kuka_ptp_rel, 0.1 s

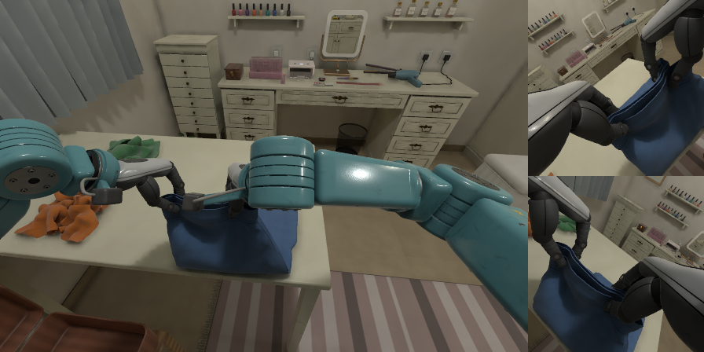R joints 84 17 -71 122 40 -99 92, 462 28 981, 6 26 -97, 100 4 7, 0, tips 16 38 123, 22 53 125, 8 53 125. L joints 61 45 -37 127 60 -84 42, 483 140 980, -3 -22 -97, -92 38 -6, 0, tips 18 -39 124, 21 -56 126, 8 -52 125. Torso joints 243. Base. Head -5 41. Camera 178 -8 1306, 75 -7 -65, -9 -100 0

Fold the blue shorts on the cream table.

R: PTP_REL {A1 0.04, A2 -0.08, A3 -0.01, A4 0.16, A5 -0.02, A6 -0.19, A7 0.13}
R: GRIP(0.0)
L: PTP_REL {A1 -0.05, A2 0.12, A3 0.09, A4 0.24, A5 0.04, A6 -0.03, A7 0.11}
SET_base({forward 22.8, left -2.9, turn_left 0.04})
